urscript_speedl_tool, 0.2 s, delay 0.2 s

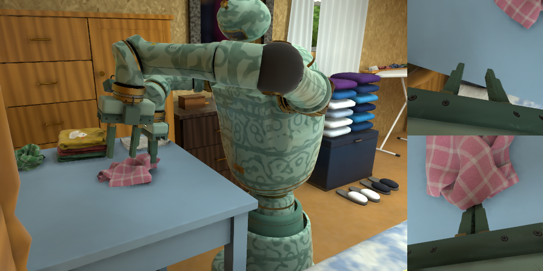R -162 344 870, -9 99 -5, -51 -1 86, 3. L -185 234 633, -19 98 -1, 85 18 50, 40. Base. Camera 1204, 0 30 95, 100 1 0

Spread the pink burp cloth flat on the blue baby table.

speedl(in_tool([-0.003, -0.003, -0.005, -0.02, 0.06, 0.04]), a=5) # right
rq_move(255) # right
speedl(in_tool([0.051, 0.009, 0.015, -0.07, -0.02, 0.09]), a=5) # left
rq_move(163) # left
set_base([0.000, 0.000, 0.00])
